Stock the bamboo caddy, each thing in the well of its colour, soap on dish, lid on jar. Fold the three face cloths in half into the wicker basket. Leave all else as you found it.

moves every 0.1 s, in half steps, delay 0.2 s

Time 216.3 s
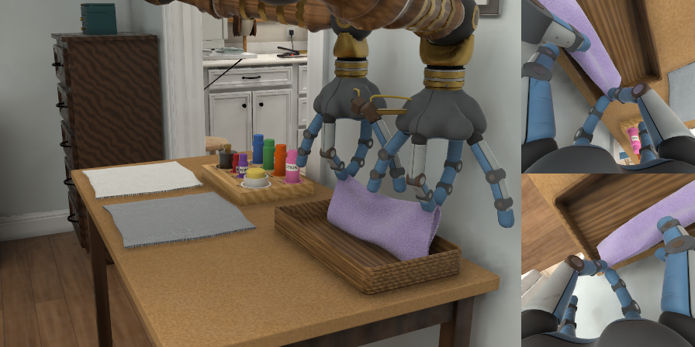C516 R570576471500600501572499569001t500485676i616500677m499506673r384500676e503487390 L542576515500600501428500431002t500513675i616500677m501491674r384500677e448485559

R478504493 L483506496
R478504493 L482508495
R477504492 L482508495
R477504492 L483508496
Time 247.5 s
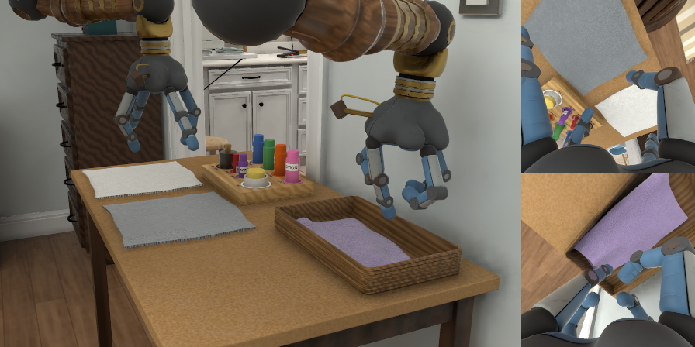C516 R553579470486599499590513542015t500500679i534500632m500534632r466500633e498495390 L448568553500600500418500442095t500557679i646500657m500443679r356500659e363494614

hold
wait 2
R499500497
hold
hold
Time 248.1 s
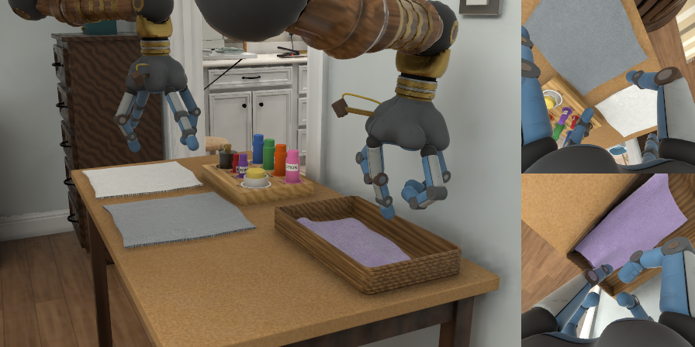C516 R553579470485599499590514542015t500500679i534500632m500534632r466500633e498495390 L448569553500600500418500442095t500557679i646500657m500443679r356500659e363494614

hold
Rt500495503i502500506m500501505r498500505
Rt500470510i520500529m500512525r480500529
Rt500431511i563500543m500540544r437500543
Rt500406500i593500528m500560541r407500528
Rt500420491i588500500m500559523r412500500
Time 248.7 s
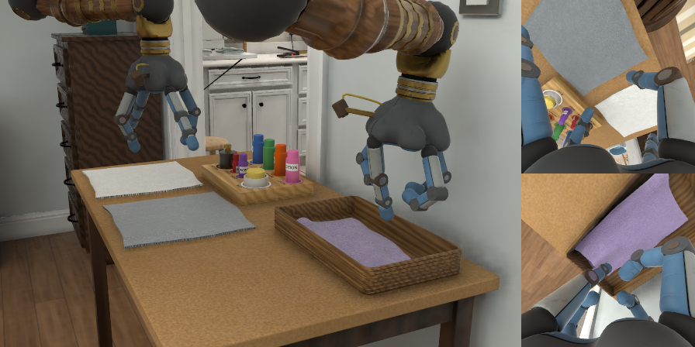C516 R553579470485599499590514542036t500484685i543500650m500539647r457500650e498495390 L448568553500600500418500442095t500557679i646500657m500443679r356500659e363494614

Ri553500485r447500485
Rt500482493i522500487m500517499r478500487
Rt500494497m500510498
Ri506500495r494500496
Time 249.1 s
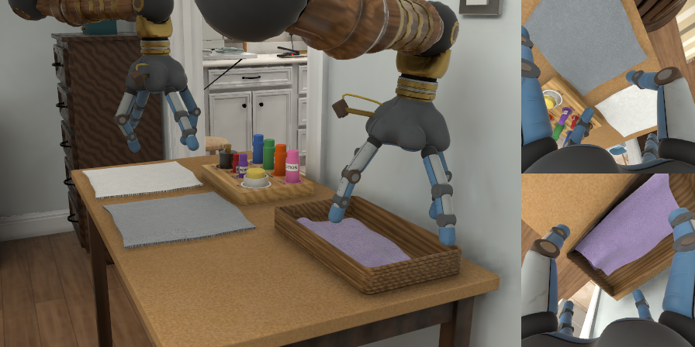C516 R553579470485599499590514542190t500393681i638500664m500602680r362500664e498495390 L448568553500600500418500442095t500557679i646500657m500443679r356500659e363494614

Rt500501500m500502499r495500496
Rt500513500m500493500
Rt500514500m500488500
Rt500511500m500489500r498500498
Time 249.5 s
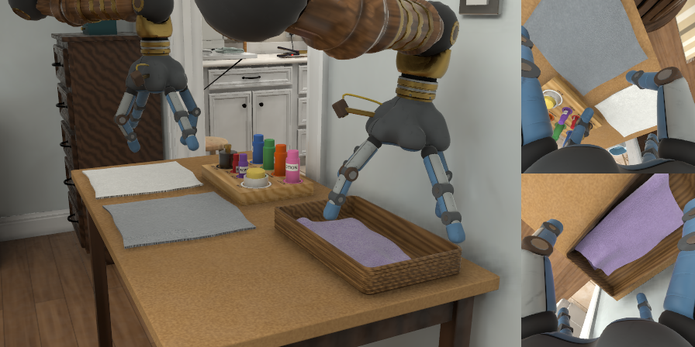C516 R553579470485599499590514542196t500391679i645500658m500608679r355500658e498495390 L448568553500600500418500442095t500557679i646500657m500443679r356500659e363494614

Rt500506499m500489499
Rt500505500m500489500
Rt500505500m500489500
Rt500506500m500488500
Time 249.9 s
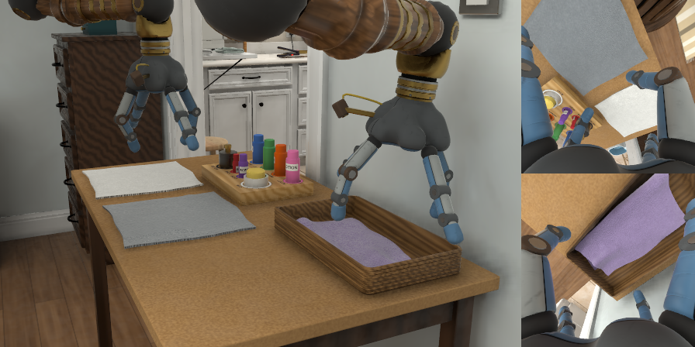C516 R553579470485599499590514542169t500405679i645500658m500593679r358500661e498495390 L448568553500600500418500442095t500557679i646500657m500443679r356500659e363494614

Rt500507500m500488500
Rt500508500m500488500
Rt500508500m500488500
Rt500508500m500488500
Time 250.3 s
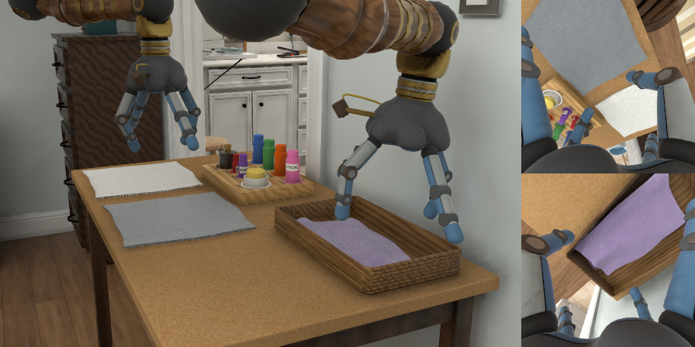C516 R553579470485599499590514542147t500413679i645500658m500579679r358500661e498495390 L448568553500600500418500442095t500557679i646500657m500443679r356500659e363494614

Rt500508500m500488500
Rt500508500m500488500
Rt500508500m500488500
Rt500509500m500488500
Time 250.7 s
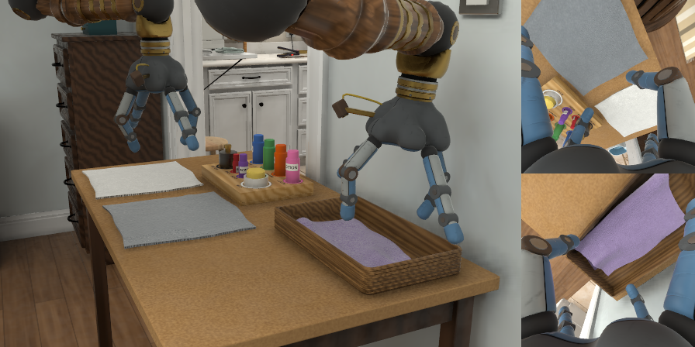C516 R553579470485599499590514542123t500423679i645500658m500566679r358500661e498495390 L448568553500600500418500442095t500557679i646500657m500443679r356500659e363494614

Rt500511500m500488500
Rt500512500m500488500
Rt500512500m500488500
Rt500512500m500487500
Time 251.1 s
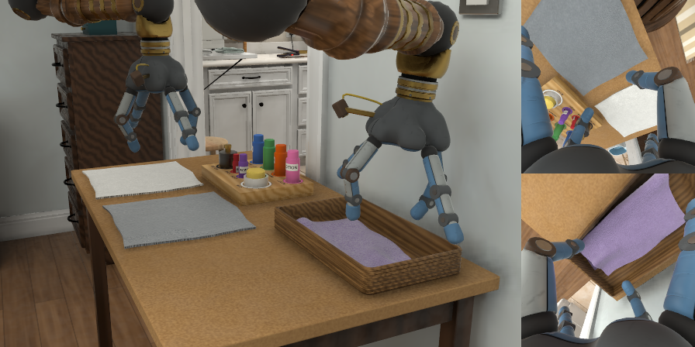C516 R553579470485599499590514542098t500435679i645500658m500552679r358500661e498495390 L448568553500600500418500442095t500557679i646500657m500443679r356500659e363494614

Rt500512500m500494500
Rt500512500m500494500
Rt500512500
Rt500509500m500499500
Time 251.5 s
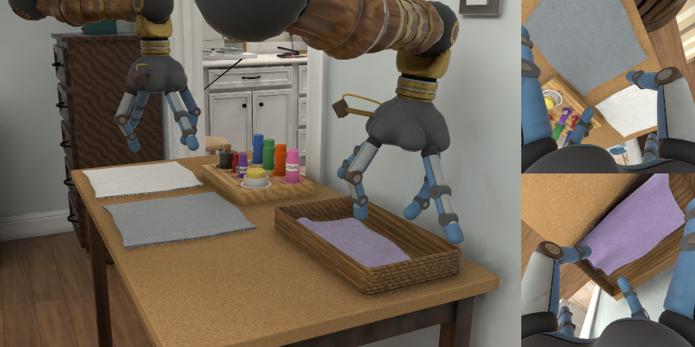C516 R553579470485599499590514542071t500450679i645500658m500540679r358500661e498495390 L448568553500600500418500442095t500557679i646500657m500443679r356500659e363494614

Rt500504498i499500501m500492497r497500497
Rt500502500i501500500m500499500r496500497
Rt500502499m500497499
Rt500507498i496500503m500492497r499500499
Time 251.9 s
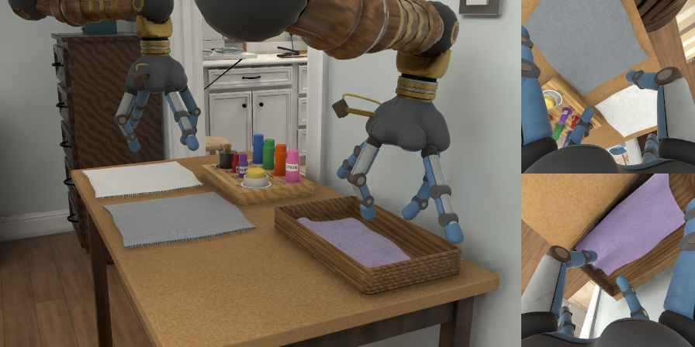C516 R553579470485599499590514542056t500460678i645500658m500535678r358500661e498495390 L448568553500600500418500442095t500557679i646500657m500443679r356500659e363494614

Rt500501501i500501500m500502501r498500498
Rt500501500i500501500m500499500r499500499
Rt500504499i497500503m500495498r504500503
R498500499t500500501i501500499m500503501r499500499
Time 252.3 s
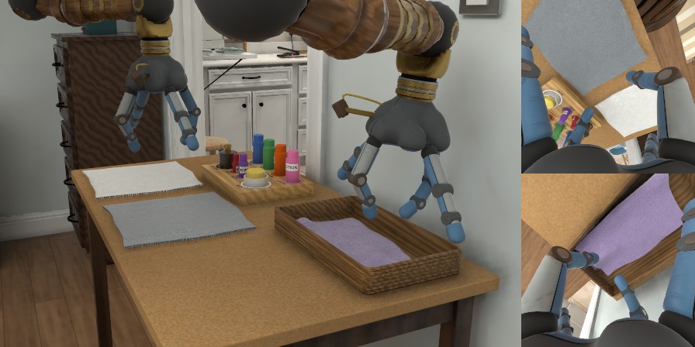C516 R553579470485599499590514542049t500463678i644500659m500532677r355500659e498495390 L448568553500600500418500442095t500557679i646500657m500443679r356500659e363494614

hold
hold
Rt500499500
R497500498
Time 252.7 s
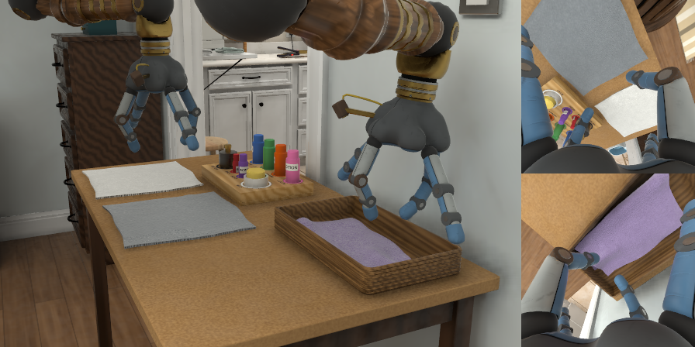C516 R553579470485599499590514542052t500463679i645500658m500534678r355500658e498495390 L448568553500600500418500442095t500557679i646500657m500443679r356500659e363494614

Rm500501500
R498502499
hold
R498500499
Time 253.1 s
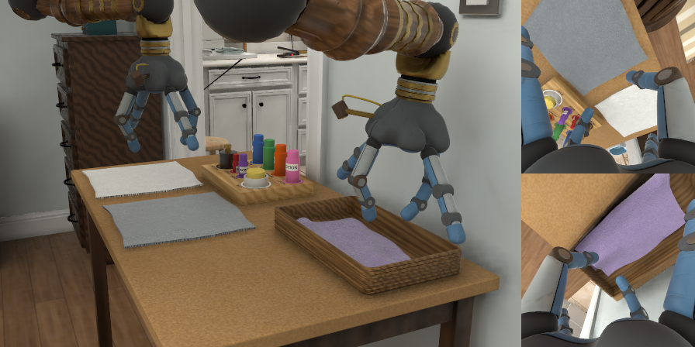C516 R553580470485599499590514542054t500463679i646500657m500536679r354500658e498496390 L448568553500600500418500442095t500557679i646500657m500443679r356500659e363494614

R498500499
R498502499
R498502499
R498502499
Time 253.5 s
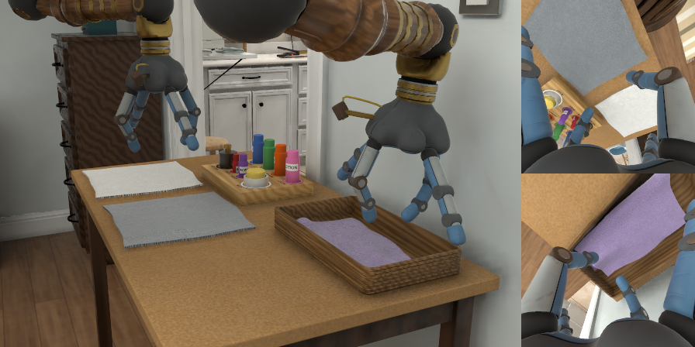C516 R553580470485599499590514542054t500463679i646500657m500537679r354500657e498496390 L448568553500600500418500442095t500557679i646500657m500443679r356500659e363494614

hold
R498500499
R498500499
R498502499
